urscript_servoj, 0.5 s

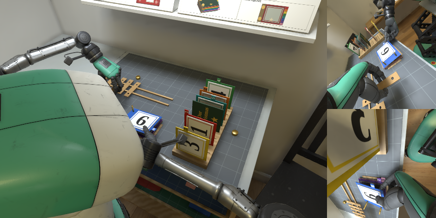R joints 94 13 -96 124 -137 58 48, 353 219 53, 32 94 -14, 2 -15 -99, 5, tips 15 33 124, 16 61 126, 6 45 65, -10 42 57, -22 41 51. L joints 78 114 -66 105 135 -77 -77, 352 467 92, 0 0 -100, -42 91 0, 20, tips 15 -28 124, 24 -63 125, 6 -63 125, -10 -43 56, -22 -41 51. Torso joints 160. Base. Camera 142 -237 667, 38 59 -71, 81 -59 -6
servoj([1.6370, 0.2353, -1.6690, 2.1555, -2.3931, 1.0056, 0.8334]) # right
rq_move(241) # right
set_thumb([0.015, 0.033, 0.124]) # right
set_index([0.016, 0.061, 0.126]) # right
set_middle([0.006, 0.045, 0.065]) # right
set_ring([-0.010, 0.042, 0.057]) # right
set_little([-0.022, 0.041, 0.051]) # right
servoj([1.3599, 1.9817, -1.1597, 1.8323, 2.3619, -1.3439, -1.3443]) # left
rq_move(202) # left
set_thumb([0.015, -0.028, 0.124]) # left
set_index([0.024, -0.063, 0.125]) # left
set_middle([0.006, -0.063, 0.125]) # left
set_ring([-0.010, -0.043, 0.056]) # left
set_little([-0.022, -0.041, 0.051]) # left
set_torso([0.160])
set_base([0.000, 0.000, 0.0000])

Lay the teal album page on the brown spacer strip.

servoj([1.7397, 0.3751, -1.6103, 2.3062, -2.2369, 1.0253, 0.7351]) # right
rq_move(250) # right
set_index([0.016, 0.061, 0.125]) # right
set_middle([0.006, 0.044, 0.073]) # right
set_ring([-0.010, 0.040, 0.066]) # right
set_little([-0.021, 0.039, 0.059]) # right
servoj([1.3597, 1.9917, -1.1584, 1.8782, 2.3597, -1.3195, -1.3166]) # left
rq_move(241) # left
set_thumb([0.016, -0.036, 0.122]) # left
set_index([0.023, -0.060, 0.124]) # left
set_middle([0.006, -0.060, 0.124]) # left
set_torso([0.161])
set_base([0.000, 0.000, -0.0003])
